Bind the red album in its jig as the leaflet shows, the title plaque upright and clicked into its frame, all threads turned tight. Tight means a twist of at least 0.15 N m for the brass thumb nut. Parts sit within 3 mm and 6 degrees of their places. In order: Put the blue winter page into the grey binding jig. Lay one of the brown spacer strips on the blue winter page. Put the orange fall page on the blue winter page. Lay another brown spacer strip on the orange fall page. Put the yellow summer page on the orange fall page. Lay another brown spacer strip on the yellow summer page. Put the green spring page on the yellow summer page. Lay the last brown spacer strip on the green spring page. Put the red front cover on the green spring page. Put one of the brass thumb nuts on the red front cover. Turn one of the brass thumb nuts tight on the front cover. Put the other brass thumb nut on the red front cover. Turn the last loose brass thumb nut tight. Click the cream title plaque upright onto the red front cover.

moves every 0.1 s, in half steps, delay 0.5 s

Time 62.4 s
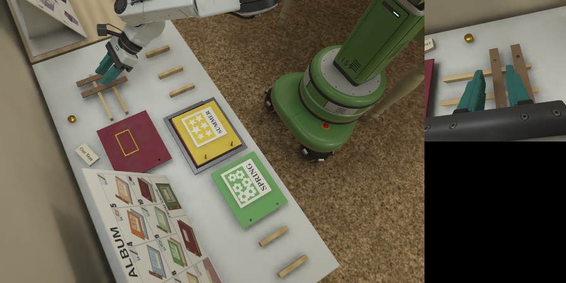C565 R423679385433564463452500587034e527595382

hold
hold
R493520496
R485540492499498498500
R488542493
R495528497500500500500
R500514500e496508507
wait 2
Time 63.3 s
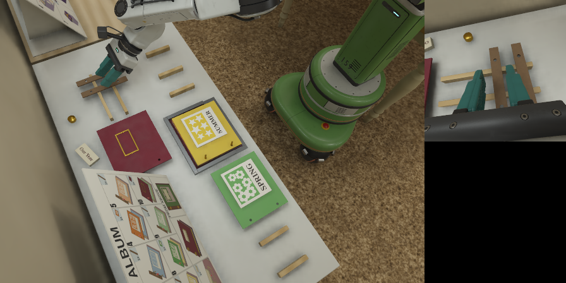C565 R422683384433564463451500587034e527597383

R499498498500500500475
hold
hold
hold
hold
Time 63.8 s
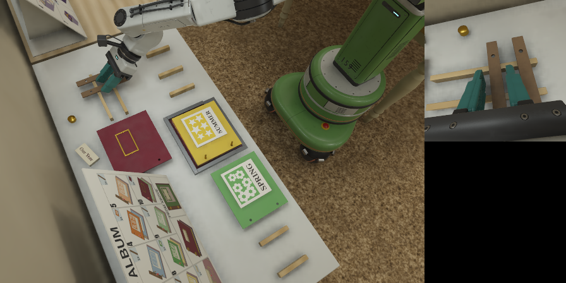C565 R421688384433564463451500587034e525603386

hold
hold
hold
hold
hold
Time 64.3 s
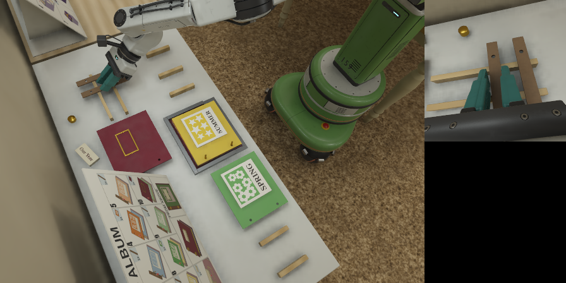C565 R421688384433564463451500587019e525603386

R501498502
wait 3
Re503508495
R500500500e509518487
Re515532479
Re517538479
R500498500e517538481
Re518540483
Re520542484
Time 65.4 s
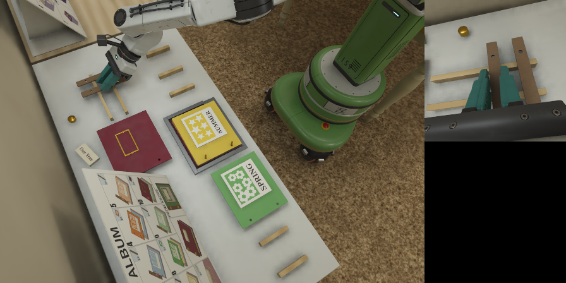C565 R421688384433564463451500587019e525603385

Re518542489
R502490499e521534486
R507462496e520510476
R523442485
R551452467
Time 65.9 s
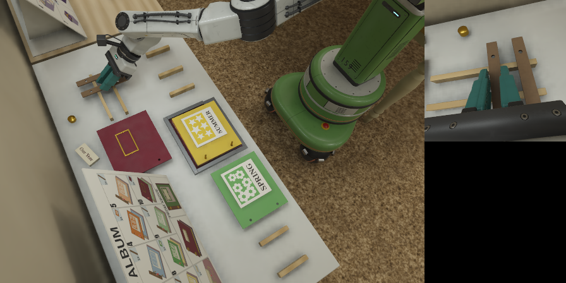C565 R421688384433565463451500587019e530612380

R580478451
R593490445
R593494445
R593498445
R592498443
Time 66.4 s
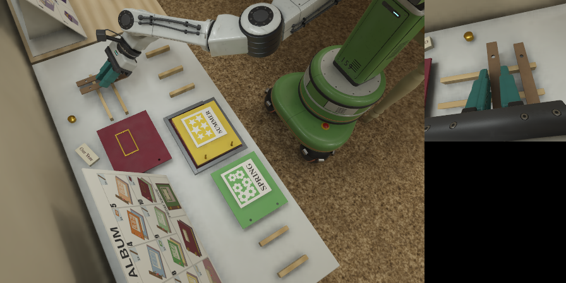C565 R423681382433564462451500587019e535617374

R595498445
R595498445
R592498443
R592498443
R593498445
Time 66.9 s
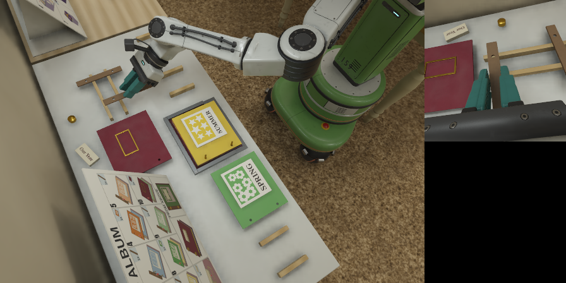C565 R446677369433564462451500587019e556614354

R593496445
R593496445e609496482
R593496445e613502490
R592496443e613502498
R592496443e614504506
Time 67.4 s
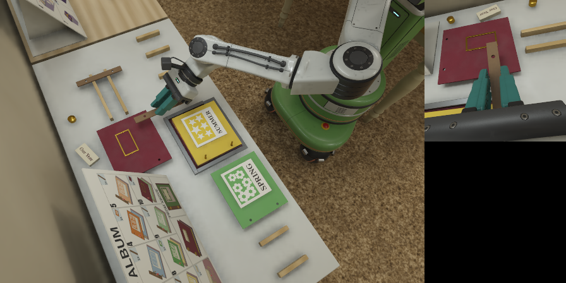C565 R470676353433564462451500587019e581612341

R591498446e609508513
R580502453e595502515
R555518466e558506513
R528528482
R511520493
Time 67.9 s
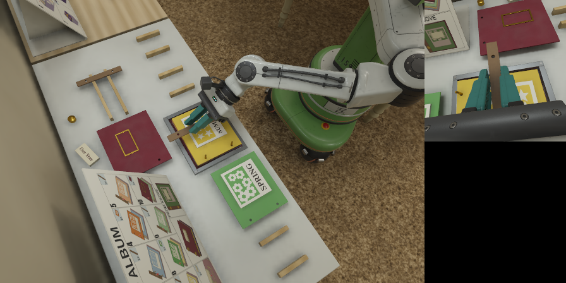C565 R495675338433564462451500587019e610610337

hold
hold
hold
R498506501
R498512499
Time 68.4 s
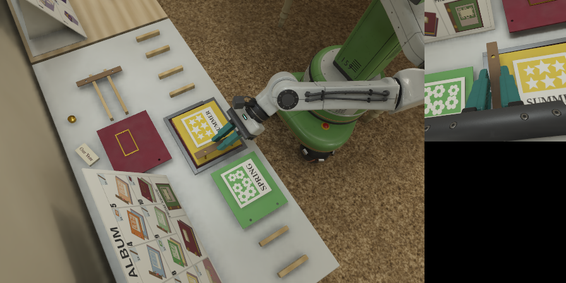C565 R512678328433564463451500587019e630612340

R499516498
R500516500502500499500
R501526502
R501532502
R500522500
hold
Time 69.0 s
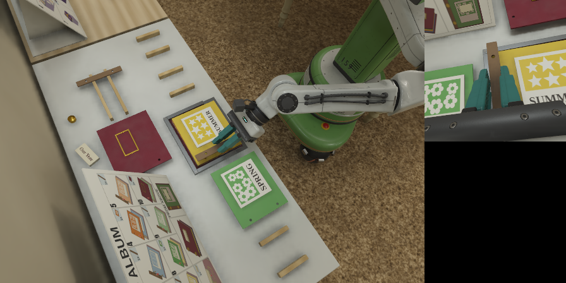C565 R513680328433564463451500587019e629613341

hold
hold
R501500502500500500510
R501500502500500500508
R500500500
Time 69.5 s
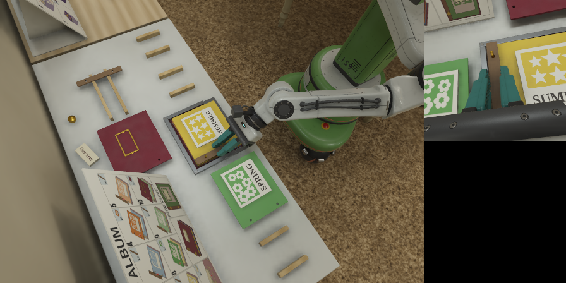C565 R513686327433565463451499587019e629617341

hold
hold
hold
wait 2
R512466505
R524438510501498504485e536468503
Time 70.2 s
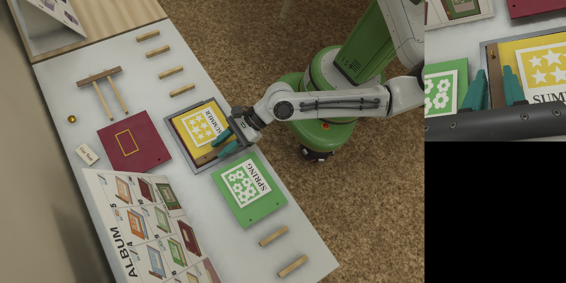C565 R513687328433565463451499587027e629617341

R535448507507492517500e564502520
R540480503512488528500e581546540
R541494499513486532500e585568553
R541500499513488534500
R543502498515486533500
R543502498515486533500
R543502497515486531500
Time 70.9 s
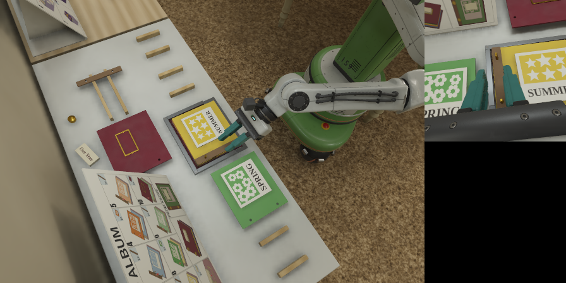C565 R518678329430561463448493585027e636614343

R542502495515486531500
R543502492517486531500
R542506488521486530500
R541506484523486529500
R539506485522488527500
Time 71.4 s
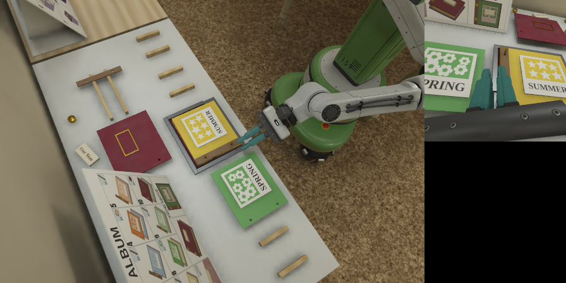C565 R530678328419543460444465575012e656632359

R538506481524488527500
R536508480527488524500
R535510476529488523500
R534510472529490521500
R533512470531492521500
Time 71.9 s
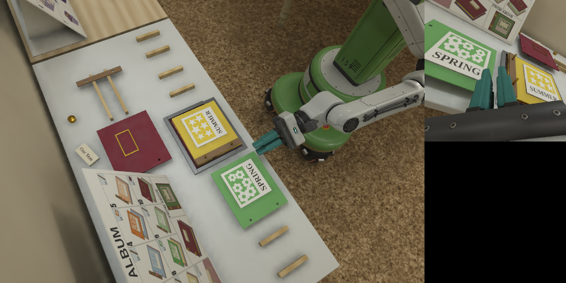C565 R541679325415528455448438559012e667641375

R531510469531492521500
R529510469532492518500
R529512469532492518500
R530512467532492518500e496460470
R529512469532492518500e493460469
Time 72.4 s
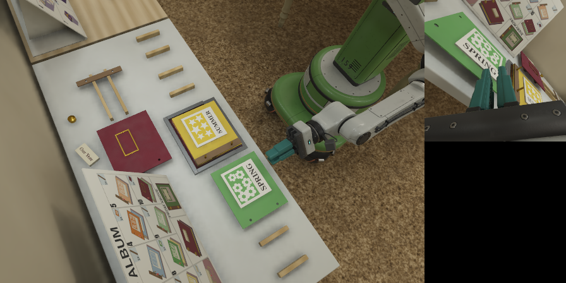C565 R550682319415522453459416535012e672640379

R527510472530492517500e492464471
R522508475525494514500
R514504484515496508500
hold
hold
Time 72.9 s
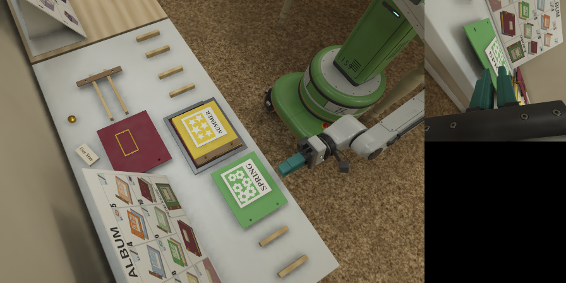C565 R558685310414521453474404505012e672631372

hold
R481514493498500501500
R464526483499500502500
R462522483497500505500
R473508487496498507500
R482498488494498510500
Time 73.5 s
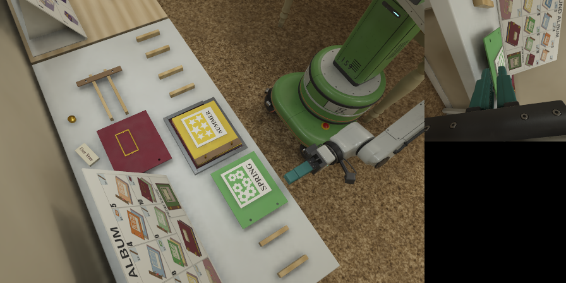C565 R562686306414521453482402489012e670625367

R487496491493500512500
R488496495493500512500
R488496495492500510500
R493496498496500507500
hold
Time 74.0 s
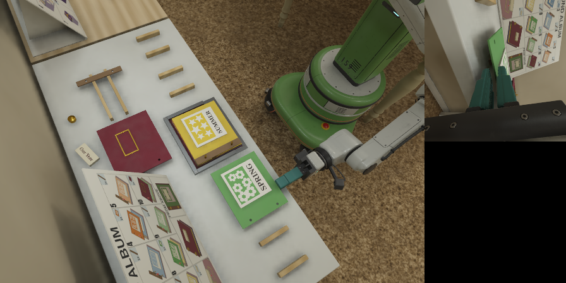C565 R556690303414517452486401491012e664632365

R500500500
R500500500500500500488
hold
hold
hold
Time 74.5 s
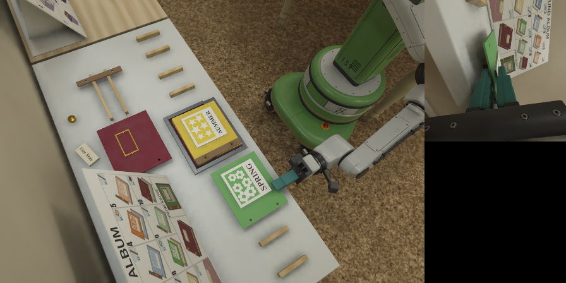C565 R553689301413506451495400497012e661638366

hold
hold
hold
hold
R499470502
R492444510
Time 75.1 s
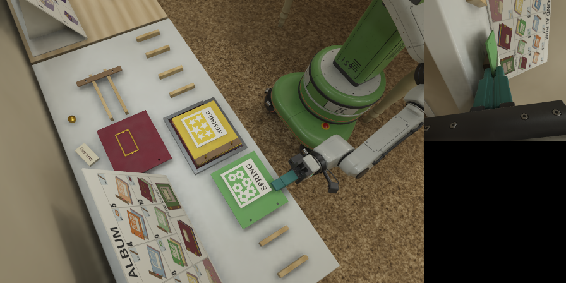C565 R553689301413505451496400497003e661638366

R477444535498500501500e521498517
R459464561
R447480577499500504500
R443488580
R443492580497502505500
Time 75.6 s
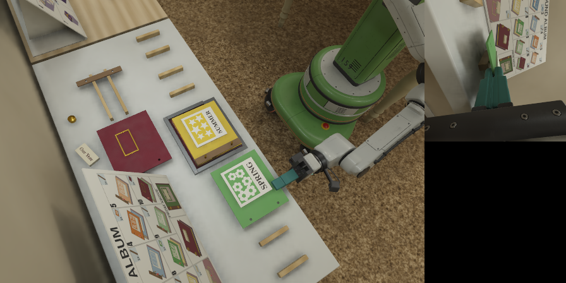C565 R552685301413505451496400497002e662637366

R446494581
R444496582499500502500
R443496580499500502500
R445496579499500504500
R450500574
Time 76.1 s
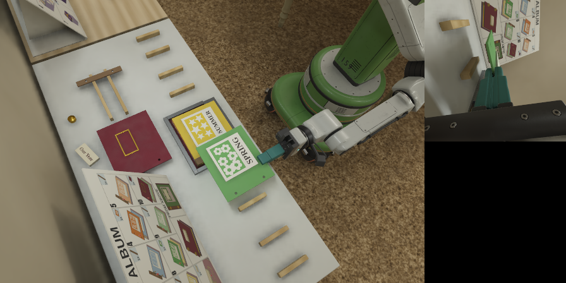C565 R540678319413504451497400498002e664648377

R464512551499502502500
R482524526
R494522508
hold
hold
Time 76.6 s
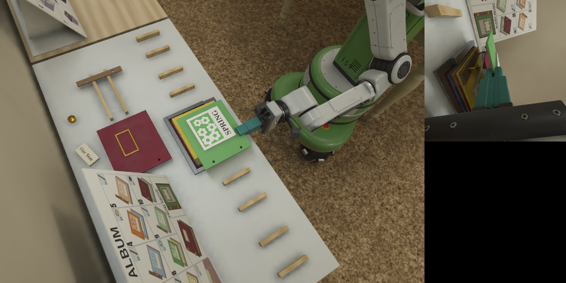C565 R526678340413501451500400499002e655670398

hold
R500506500500498500500
R500512500
R501514502
R501514502
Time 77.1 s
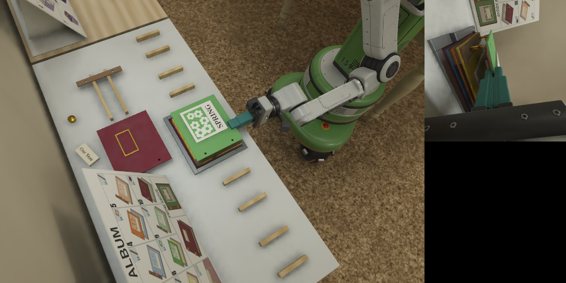C565 R522681345412500452500400500002e651674403

R500514500505500495500
R499512498506500490500
R500504500504500493500
hold
hold
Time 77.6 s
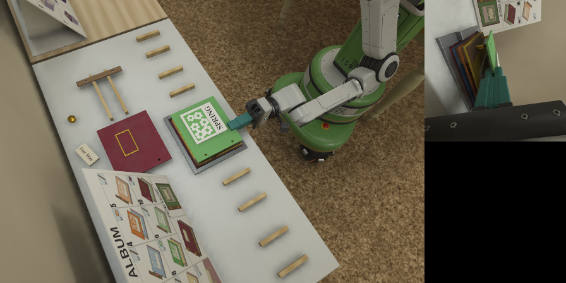C565 R522684346413500451500400500002e651675404

hold
R500500500500500500510
R500500500500500500506
hold
hold
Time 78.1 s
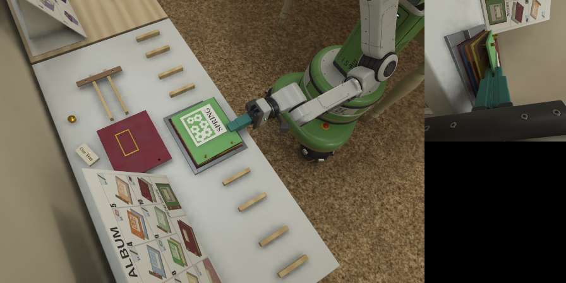C565 R522686345413506451495400497002e650675405

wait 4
R507500504504500493500
R513500509507500488500e502506531
R517500510508500485500
R517500508508500485500
R519500509508500485500
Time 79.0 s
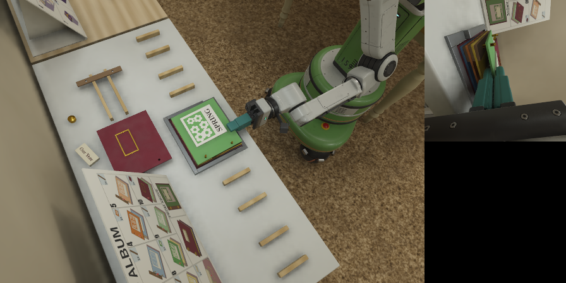C565 R522686345413506451495400497006e650675405

R518496514508500485500
R507474517507502481500e492508515
R497454518504504478500e485506492
R497464511502502485500e498494469
Re517482458
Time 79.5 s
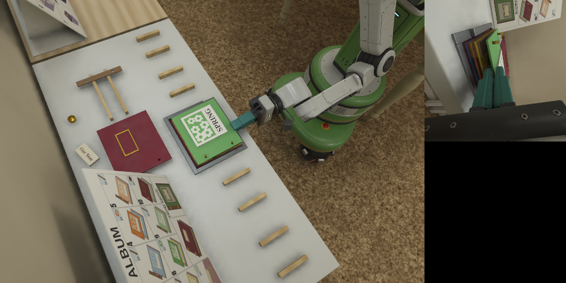C565 R525686347414518452485402491006e651677412

Re527474453
Re524472452
Re522472452
R499498502500502500528e518472453
R476492519492508492500e493488460
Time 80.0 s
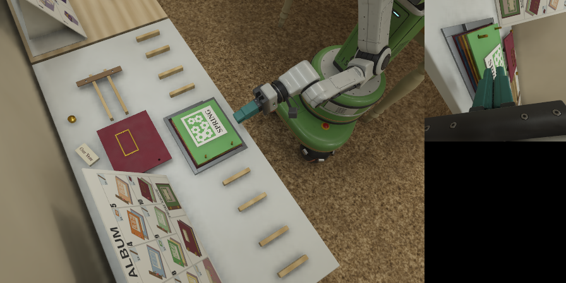C565 R527680351417533454470406487006e649677412

R449486541481514484500e462510467
R431484552476516480500e436524470
R423486550475518478500e419528470
R413492545475518476500e405528472
R407500540475518476500e396528477
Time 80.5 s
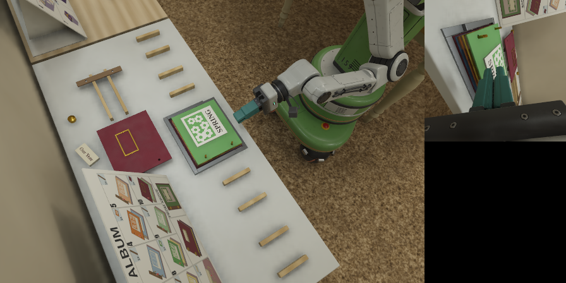C565 R527679351417533455469406487006e655670400

R404502537475518478500e392526484
R406502536476518480500e392520490
R412504535478518481500e398516499
R421504530479516483500e411502485
R424504525479514483500e419486468
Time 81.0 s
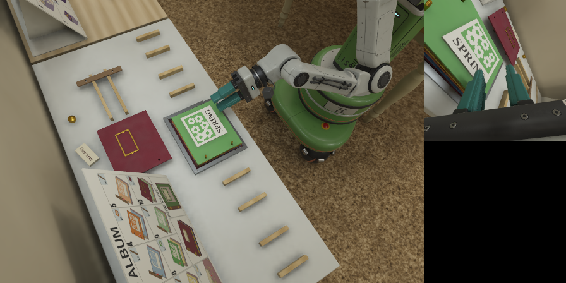C565 R509676363418540459452413512034e638675391

R420502526479514483500
R413502530478516481500e404468460
R407502532476518480500e396460460
R403502533474518480500
R401502533473518478500
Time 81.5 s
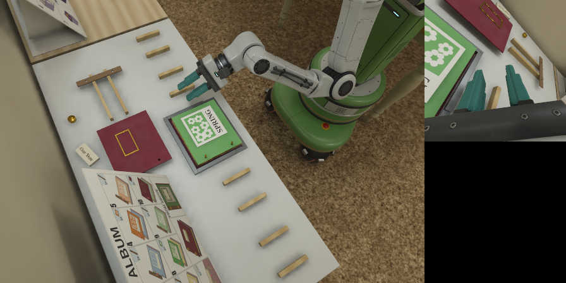C565 R485678372420547464441428537034e610680388

R399502534473520478500
R399500532475520478500
R401500531475520478500
R401500531475520478500
R401502533476520480500
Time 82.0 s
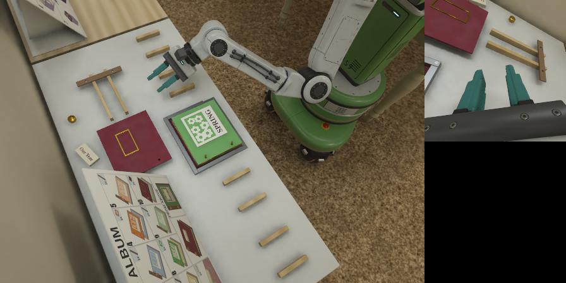C565 R461679380424554465437450560034e584670377

R405500530476518482500
R414498526478516481500
R444496515486510487500
R478496504
R497498497498502501500
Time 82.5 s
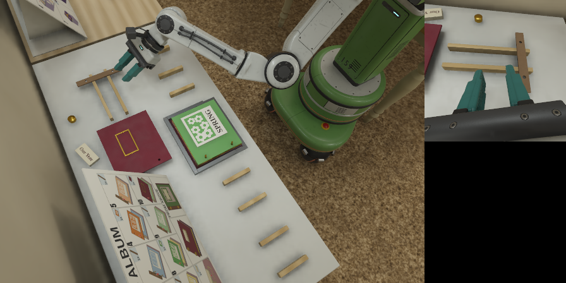C565 R435680390429561464442480579034e553650377

hold
R499500496
R493514491
R486532485
R487538489
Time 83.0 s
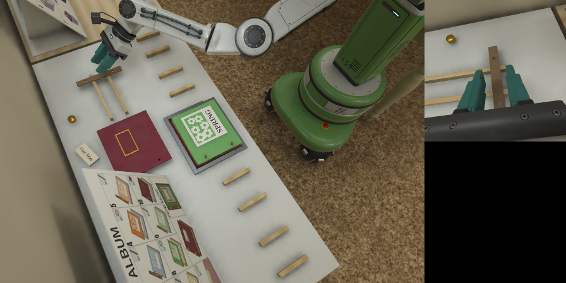C565 R417680396434565462450500587034e534637388

R493530496
R498518499
hold
hold
R501498502501500502475
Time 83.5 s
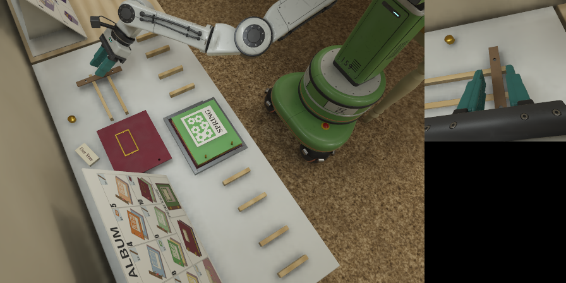C565 R416683395433564462451500587034e534637389

hold
hold
hold
hold
hold
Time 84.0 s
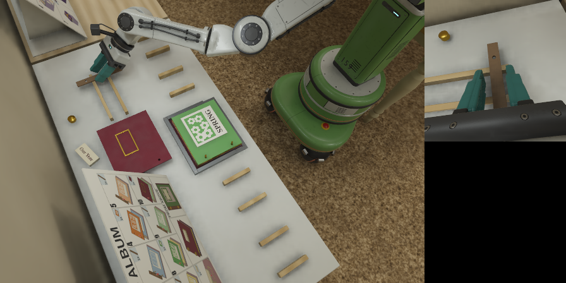C565 R415688394433564462451500587034e533637391

hold
hold
R507468494
R519442486
R547448468
